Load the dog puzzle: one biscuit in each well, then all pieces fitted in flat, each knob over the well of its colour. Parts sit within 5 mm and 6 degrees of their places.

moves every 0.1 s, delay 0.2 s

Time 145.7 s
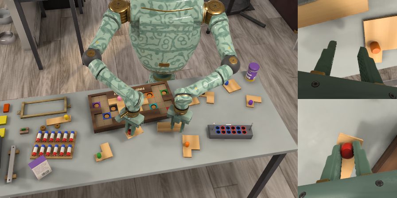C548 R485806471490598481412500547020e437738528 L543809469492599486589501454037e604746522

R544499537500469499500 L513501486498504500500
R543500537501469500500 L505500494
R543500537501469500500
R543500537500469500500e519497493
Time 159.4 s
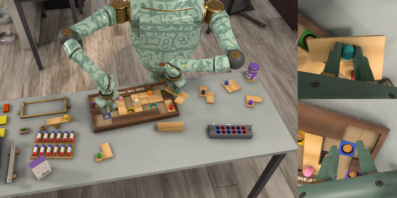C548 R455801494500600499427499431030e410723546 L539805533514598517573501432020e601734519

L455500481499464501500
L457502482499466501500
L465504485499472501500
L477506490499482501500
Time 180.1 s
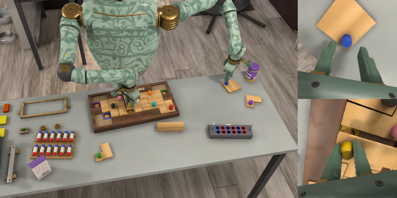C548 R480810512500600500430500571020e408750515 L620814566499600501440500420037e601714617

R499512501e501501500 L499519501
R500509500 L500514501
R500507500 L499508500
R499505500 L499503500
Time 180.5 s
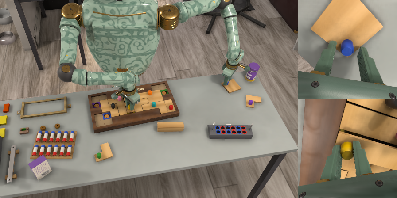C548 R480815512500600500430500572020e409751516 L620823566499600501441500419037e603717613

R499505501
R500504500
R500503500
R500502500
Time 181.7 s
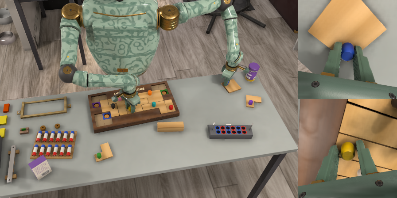C548 R480819512500600499430500572030e409753516 L620824566499600501441500419020e603717613

R498479500 L495480496500501500500
R494464498 L489467489500504500500e494490512
R483462496 L481462481500507500500
R469472493 L473467473500509501500
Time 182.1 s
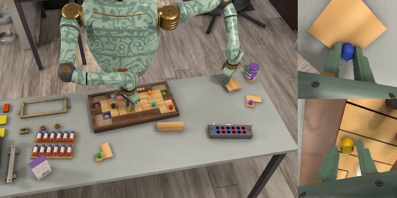C548 R479810511500600499431501572030e407747514 L618815564500600501439500421020e602714616

R458485488 L467478467500511501500
R451494486 L463489463500513500500
R449499486 L461497464500513500500e511511473
R449500486500500501500 L459500465500513501500
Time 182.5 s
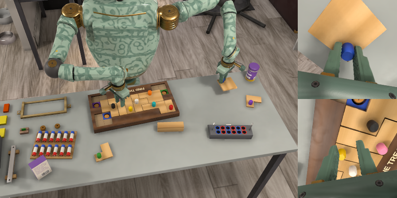C548 R462801507500600499431501572030e390741515 L604805551500600501426501432020e604712611

R448499486 L458500466500514500500
R447499486 L458500468500514500500
R447500485 L457499469499514501500
R448500486 L456499471499514501500
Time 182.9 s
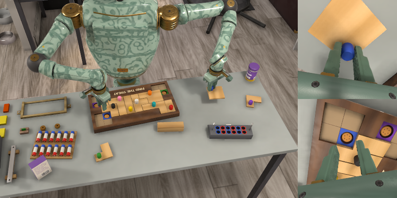C548 R439801501500600499431501572030e370738522 L586806536500600502414501449020e608718595

R448500486 L456500473500514500500
R449500486 L456500475500514500500
R448500485 L454500476500514500500
R448499486 L454500478500514500500
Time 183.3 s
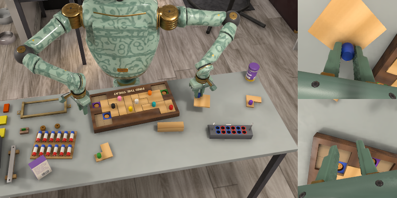C548 R416801495500600499430500572030e356734533 L567806524500600502405500469020e608725576

R447499486 L453499479500514501500e486513452
R448499486 L453499481499513501500e482509452
R451500486 L453499482499514500500e478512453
R455500488 L452500484500514500500e476511455
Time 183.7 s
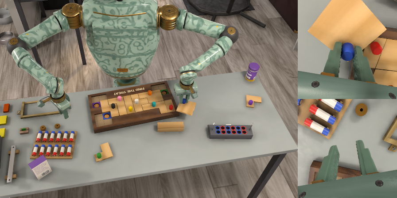C548 R393801488500600499431500572030e347731543 L546806515500600502401500489020e602731554

R465499490 L452500486500514501500e471510457
R479499495 L451499488500514501500
R490500498 L451499490500514500500
L450499491499513500500
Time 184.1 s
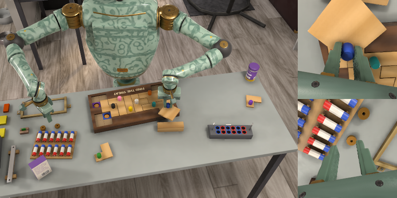C548 R377801484500600499430500572030e344730547 L525806508500600502401500511020e589736535

L449499492499514501500
L449499494500514501500
L449500496500514500500
L448500497500514500500
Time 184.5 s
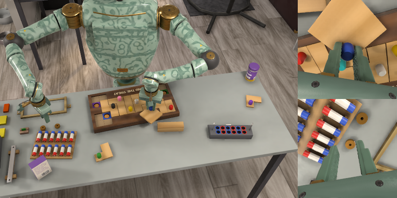C548 R376801484499600499431500572030e344730547 L503806505500600502405500532020e571739520

L447499499500513501500
L447499501499513501500
L447500502499514501500
L447501503500514501500
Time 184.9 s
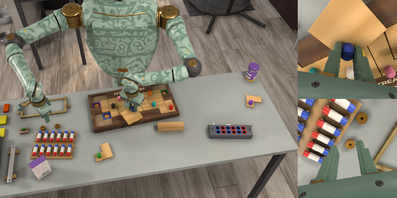C548 R376801484499600499431500572030e344730547 L479806504501600502414500551020e549741511

L448502505500513501500
L450504506500512501500
L459504506499510501500
L474503504499507501500
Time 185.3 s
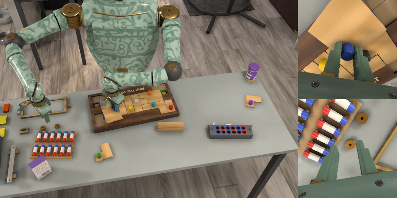C548 R376801484499600499431500572030e344730547 L456807506501600503426499568020e527743509

L487503502500504501500
L495502501
hold
hold
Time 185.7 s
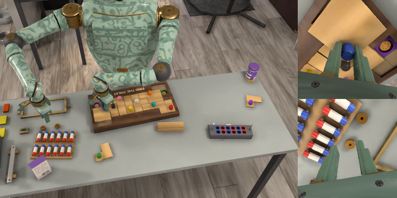C548 R376801484499600499431500572030e344730547 L448809507500600503431498573020e519745511

L502504499
L504509498500499500500
L504512497
L503513497500499500500
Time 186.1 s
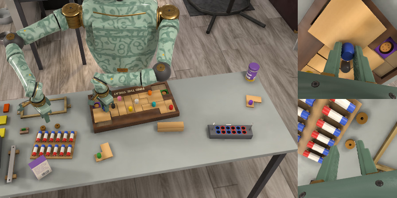C548 R376801484499600499431500572030e344730547 L449811507500600502431498572020e520746511

L502511499
L501508500
L501506500499500500500
L500504500
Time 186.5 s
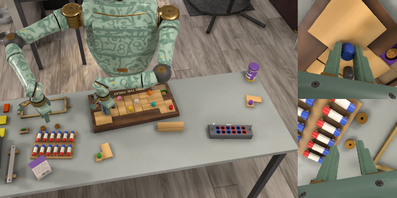C548 R376801484499600499431500572030e344730547 L450816506500600503430498571020e520749512

L500504501
L500504501
L500503500
hold
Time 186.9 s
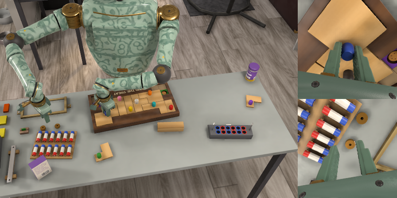C548 R376801484499600499431500572030e344730547 L450818506500600502430499572020e520750512

L500500501
hold
hold
hold
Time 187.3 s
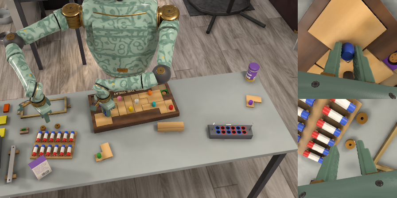C548 R376801484499600499431500572030e344730547 L450818506500600502430499572020e520751513

L501500500500500500510
L501500500500500500509
hold
hold
R502499500499499500507 L500496501
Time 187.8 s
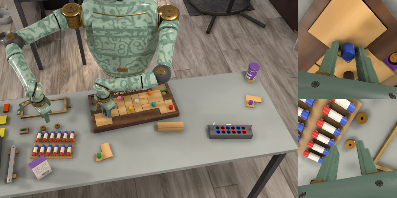C548 R376801484499600499431500572030e344730547 L450819506500600502430499572029e520751513

R505499498499497501500 L500490501500500499500
R512500493498492502500 L502481500500499499500
R523500485496485503500 L505472500500498500500
R533499479494479504500 L515474502500495500508
R540499475492475505500 L530485504500491500500
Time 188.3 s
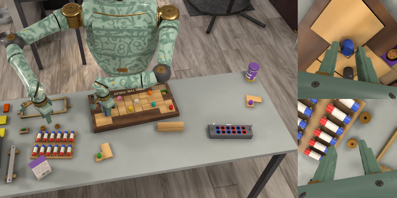C548 R380801482497600497424500565037e347730543 L450813506501600502429499571029e521746511

R544500474491473505500 L542494505500487500500
R545501473491472504500 L550498506500485500500
R544503473491473502500 L553500506500484500500
R545506473490473501500 L553501506501483499500
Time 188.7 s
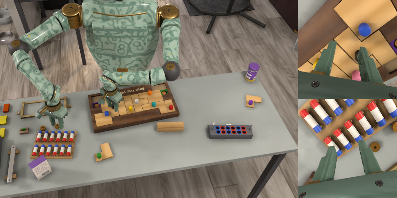C548 R398802470494598483405499532037e357731531 L464806508500600501419499559037e538741509

R545509474490473500500 L553500507501483499500
R545511474490473499500 L554500507500483499500
R546511474490473498500 L554500506500483500500
R546510475490473497500 L554500506500483500500
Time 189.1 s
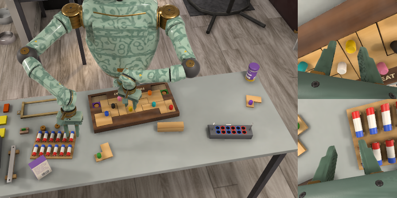C548 R418805458502595469400499491037e368736524 L488806510500600501407500537037e561739514

R544508477491474496500 L554500506500484499500
R540506479492476496500 L555500507501483499500
R530504484494482496500 L554500507501483500500
R517502491496490497500 L554500507500483500500
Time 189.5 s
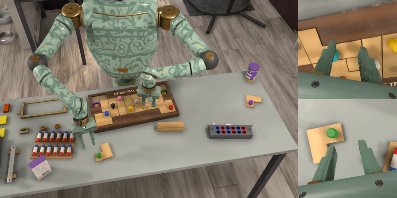C548 R438809447520590461412498452037e380742519 L511806513500600501401500512037e583736528

R507501496498496498500 L554500507500484499500
R502500499 L553500507500484499500
L553499506500483499500
R500499501500500500500 L553499506500483500500
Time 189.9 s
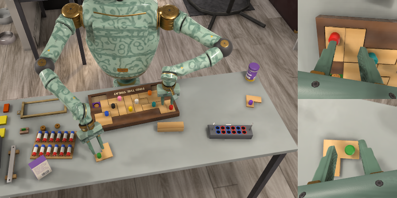C548 R444810443528587460420498441037e383744518 L535806515500600501401500486037e599732548

L553500507500484500500
R499499500 L554500507500484499500
L553499506500483499500
L553499506500483499500
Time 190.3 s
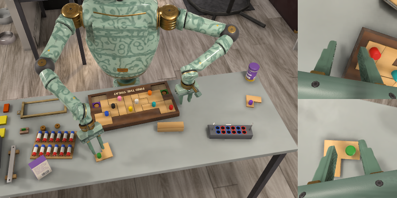C548 R445810443528587460420498440037e383744518 L558806518499600501408500462037e607727568

L554499507500483500500
L554499507500483500500
L553499507500484499500
L553500506500484499500
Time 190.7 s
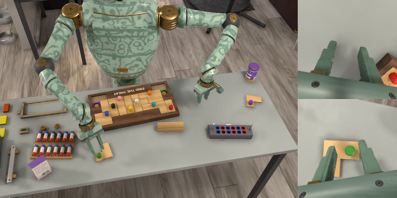C548 R444810443528587460420498441037e383744518 L582806520499600501421500439037e609722582

L553500506499483499500
L553499506499483499500e501501511
L553500507500484500500
L552503507500484500500
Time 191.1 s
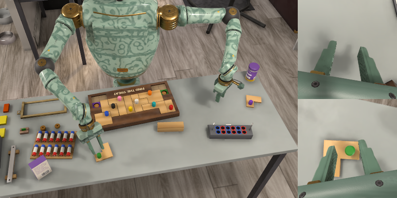C548 R444810443528587460420498441037e383744518 L605806523500600500439500421037e609721588

L553505507500483499500
L553506507500483499500
L550506506500484499500
L545505505500486499500
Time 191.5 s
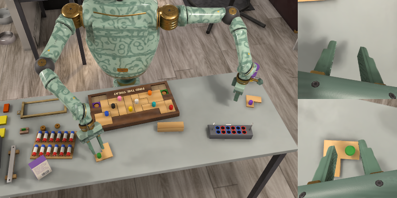C548 R444810443528587460420498441037e383744518 L629807525499600500461500408037e609721586

L535504504500489499500
L520502502500494499500
L509501501500497499500
hold
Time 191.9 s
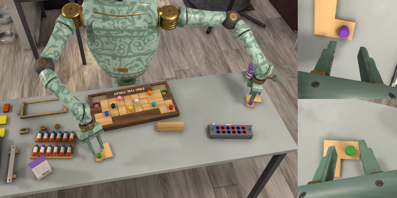C548 R444810443528587460420498441037e383744518 L647810527499600500480500402037e609724579

hold
hold
hold
hold
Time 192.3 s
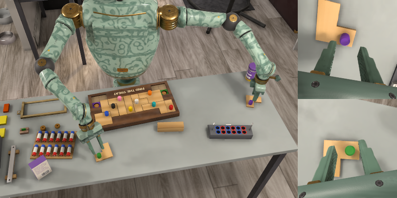C548 R444810443528587460420498441037e383744518 L648810527500600500481500402037e609724579

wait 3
R500508501
R499516501
R499520501
R499522501
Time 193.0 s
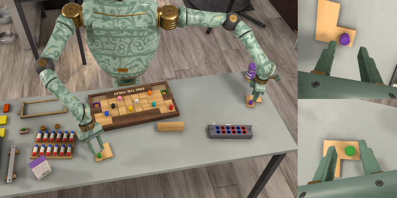C548 R444812443528587460420498441037e384746518 L648810527500600500481500402037e609724579

R499520500
R499515500500499500500
R500508501
R500504500
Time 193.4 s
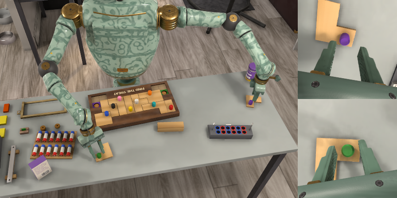C548 R444821443528587460420498440037e387750519 L648810527500600500481500402037e609724579

hold
hold
hold
R500499501500500500463
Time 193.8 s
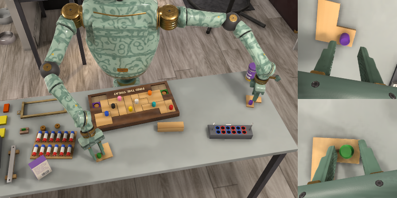C548 R444823443528587460420499440037e387751519 L648810527500600500481500402037e609724579

hold
hold
hold
R500496500
R500490501
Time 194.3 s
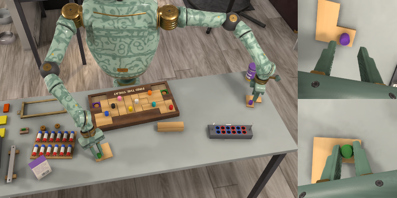C548 R444823443528587460420499440020e387751519 L648810527500600500481500402037e609724579

R504478505500498500500e491485497
R510465513500495500500e486477497
R519461523500491500500
R527468533501487500500 L499500501
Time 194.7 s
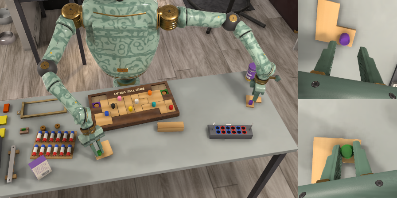C548 R446814446529587461422498437020e383745518 L648810527500600500481500402037e609724579

R533479540501484500500
R536490543500482499500
R537498545500482499500
R537500546501482500500
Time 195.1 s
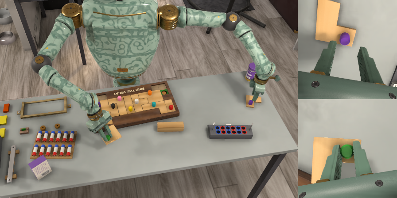C548 R460804462537587468438498421020e381740518 L648810527500600500481500402037e609724579

R537500545501482500500
R536500544501482500500
R536500546500482500500
R535499546500482500500
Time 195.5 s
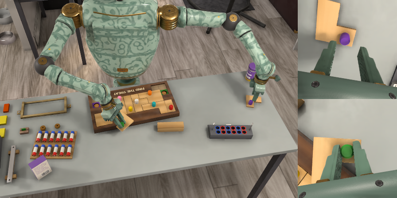C548 R476805481544588480462499408020e386741516 L648810527500600500481500402037e609724579

R535499545501482500500
R536500545501482500500
R535500545500482499500
R535499545500482499500
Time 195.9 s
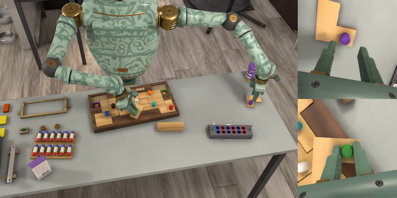C548 R492805501547588493488499401020e396742514 L648810527500600500481500402037e609724579

R535499545500483500500
R534499544500483500500
R534500544500482500500
R534501545501482500500
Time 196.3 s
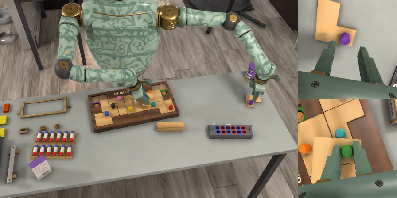C548 R508805521548588506515498401020e411743513 L648810527500600500481500402037e609724579

R532501543501483499500
R531502542500484499500
R526503535500487500500
R518503524500491500500
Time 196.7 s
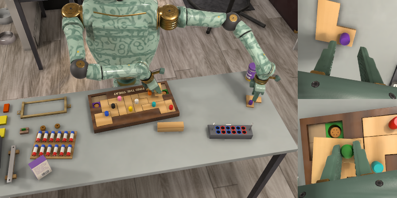C548 R523806540545588519541499409020e429744516 L648810527500600500481500402037e609724579

R510503513500495499500
R503501505500498499500
hold
R499500500
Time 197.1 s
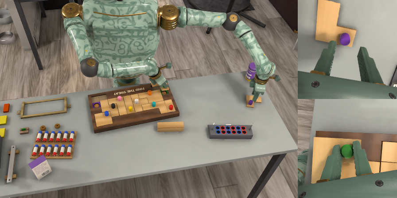C548 R529807547543587523549498413020e436745518 L648810527500600500481500402037e609724579

hold
hold
hold
R500504500 L499507502
R500509500 L499516503
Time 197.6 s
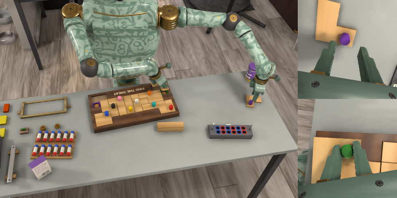C548 R528807547543587523549498413020e436745518 L648810527500600500481500402037e609724579

R501512500500499500500 L498522503
R501513500 L498524503
R500512500 L499521501
R499509500 L499517501
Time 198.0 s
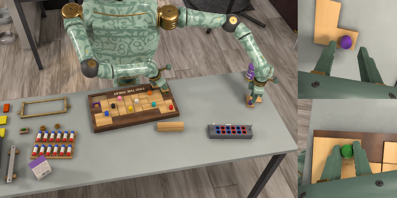C548 R529812546543587523550499413020e436748520 L647818528500600500481500402037e608726576

R500506500 L499510500
R500505500 L500504500
R500504501
R499504500
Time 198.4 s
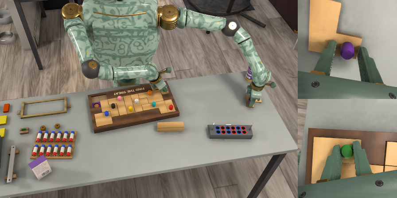C548 R529816546543587523550499413020e437750520 L647824528500600500481500402037e608728573

R499504500
R500503500
R500501500
L500499501500500501500
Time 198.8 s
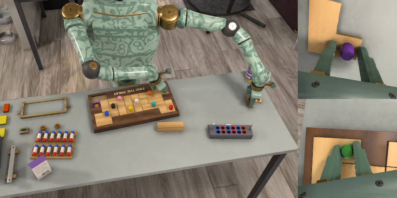C548 R529818546543588523550499413020e437751521 L647825529500600500481500402037e608728573

hold
L500500500
hold
R500500500500500500510 L500499500500500500463
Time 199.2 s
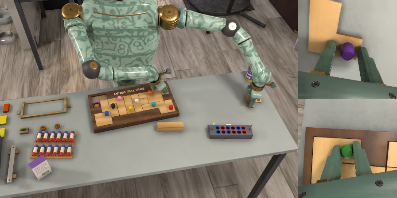C548 R529818546542588523550499413020e437751521 L647824529499600500481500402037e608729572

hold
hold
hold
R499499500
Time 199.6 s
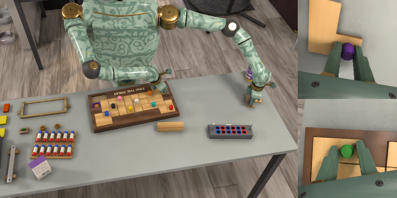C548 R529818546542588523550499413030e437751521 L647824529499600500481500402020e608729572

R499494500 L499494501
R499486500500500500540 L497486500
R497472498500500500540 L489473498
R492462495500500501540 L480462496500499500500
R481467487499500502540 L469463494500498500500
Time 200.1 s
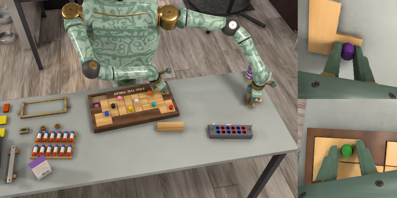C548 R529813546542588523550499413057e436747519 L646820528499600500481500402020e608725577

R470478478498500503500 L459471491500497501500
R462489471498500503500 L451483489500497501500e501496514
R458497468498500504500 L448494488500497501500e500501507
R456501469498500505500 L447499489500497501500
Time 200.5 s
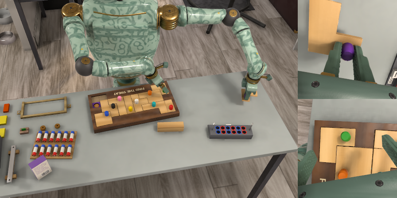C548 R519801539540589521549498413110e425738513 L631806525500600500484500401020e609721587

R454501469498500505500 L446500490501497501500
R454501470498500504500 L446500491501497500500
R454501472498500504500 L447500492500497500500
R453501474498500505500 L447500493500497501500
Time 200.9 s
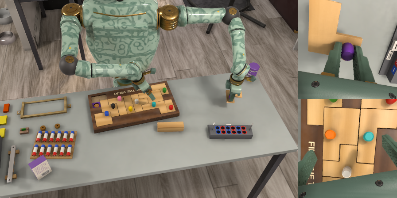C548 R499801525534592518549498413110e408733511 L608805521500600500489500401020e609721585

R453500474498499505500 L447500493500497501500
R453500475498499505500 L448500494500497501500
R452500475497500505500 L448500494500497500500
R452500477497500504500 L447499495500497500500
